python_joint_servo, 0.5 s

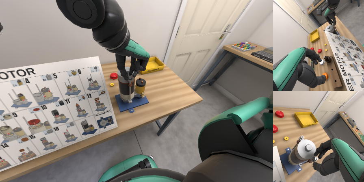R joints 155 27 -120 123 111 -97 139, 377 -120 220, -1 1 -100, 45 -89 -1, 16, tips 15 31 124, 24 62 125, 6 62 125, -10 41 60, -22 40 53. L joints 107 51 -60 81 116 -99 -37, 494 213 338, 1 0 -100, -18 98 0, 41, tips 15 -19 124, 24 -75 126, 6 -75 126, -10 -40 66, -21 -39 59. Torso joints 233. Base. Camera 136 -32 422, 60 -30 -74, -39 -92 5
right.servo_j([2.713, 0.470, -2.089, 2.142, 1.945, -1.694, 2.429])
right.gripper.move(0.016)
right.move_thumb(0.015, 0.031, 0.124)
right.move_index(0.024, 0.062, 0.125)
right.move_middle(0.006, 0.062, 0.125)
right.move_ring(-0.010, 0.041, 0.060)
right.move_little(-0.022, 0.040, 0.053)
left.servo_j([1.860, 0.884, -1.048, 1.414, 2.032, -1.723, -0.647])
left.gripper.move(0.041)
left.move_thumb(0.015, -0.019, 0.124)
left.move_index(0.024, -0.075, 0.126)
left.move_middle(0.006, -0.075, 0.126)
left.move_ring(-0.010, -0.040, 0.066)
left.move_little(-0.021, -0.039, 0.059)
torso.move(0.233)
base.move(0.000, 0.000, 0.000)

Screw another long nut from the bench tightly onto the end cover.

right.servo_j([2.601, 1.008, -1.947, 2.441, 1.541, -1.341, 1.391])
right.move_middle(0.006, 0.063, 0.125)
right.move_ring(-0.010, 0.040, 0.065)
right.move_little(-0.021, 0.040, 0.058)
left.servo_j([1.860, 0.884, -1.049, 1.414, 2.031, -1.722, -0.648])
left.move_middle(0.006, -0.075, 0.125)
left.move_ring(-0.010, -0.041, 0.066)
left.move_little(-0.022, -0.039, 0.059)
